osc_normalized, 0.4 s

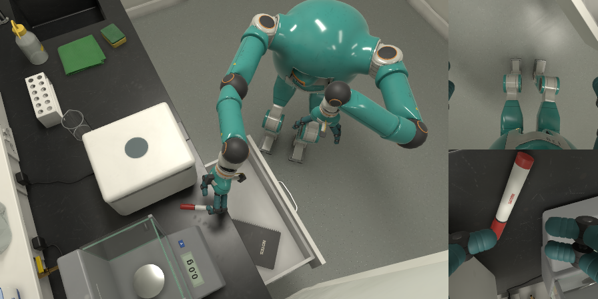R 791 -209 371, 45 -21 -87, 74 64 23, 40, tips 0 -32 134, 12 26 130, -12 26 130. L 434 63 366, -1 0 -100, 0 -100 0, 126, tips 0 75 145, 12 -74 147, -12 -74 147. Camera 1061 -70 1398, -41 -13 -90, -32 95 1

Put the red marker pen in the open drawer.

[0.023, -0.032, -0.005, -0.020, 0.002, 0.010, 0.36, 0.000, 0.032, -0.026, 0.000, 0.000, 0.000, 0.000, 0.000, 0.000, 0.000, -0.001, 0.000, 0.000, 0.000, 0.000, -1.00, 0.000, 0.000, 0.000, 0.000, 0.000, 0.000, 0.000, 0.000, 0.000]
